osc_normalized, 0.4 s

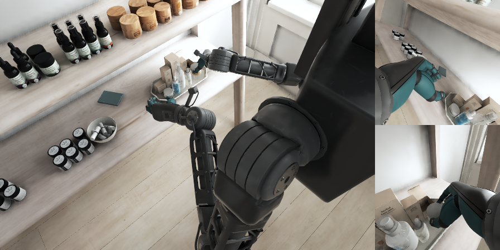R 573 -83 542, 50 29 -82, 51 -86 1, 27, tips 15 18 124, 15 75 125, 6 44 63, -10 43 57. L 477 174 612, 76 -42 -50, -48 -88 0, 36, tips 15 -21 125, 24 -72 125, 6 -72 125, -10 -40 66. Base. Camera -22 420 1258, 45 -32 -83, -65 -76 -6

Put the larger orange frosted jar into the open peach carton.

[0.108, -0.013, 0.139, -0.010, 0.012, 0.416, 0.75, 0.000, 0.000, 0.000, 0.000, 0.000, 0.000, 0.000, 0.006, -0.003, 0.000, 0.010, -0.009, 0.000, 0.000, 0.000, 0.000, 0.000, 0.000, 0.26, 0.000, 0.000, 0.000, 0.000, 0.000, 0.000, 0.000, 0.000, 0.000, 0.000, 0.000, 0.000, 0.000, 0.000, 0.000]
